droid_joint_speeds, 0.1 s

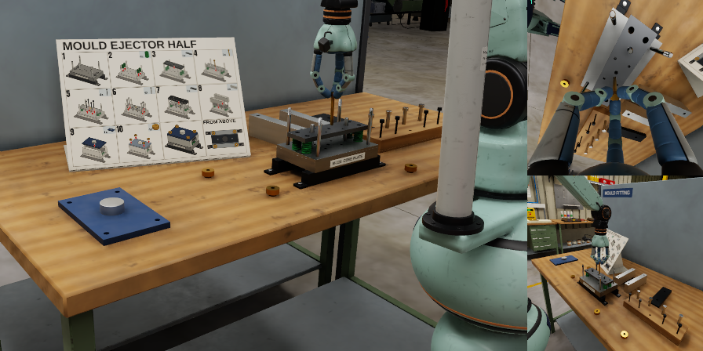R joints 0 10 115 -1 52 2, 406 -1 1081, -2 -1 -100, 100 -1 -2, 8, tips 0 -12 146, 10 6 146, -11 6 145. Torso joints 318. Base. Camera -540 973 1380, 72 -60 -35, -63 -78 4

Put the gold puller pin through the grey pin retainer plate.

[-0.13, 0.00, 0.06, -0.01, -0.05, 0.14, 1.00, 0.000, 0.000, 0.000, 0.000, 0.000, 0.000, 0.000, 0.000, 0.000, 0.000, 0.000, 0.000, 0.00]
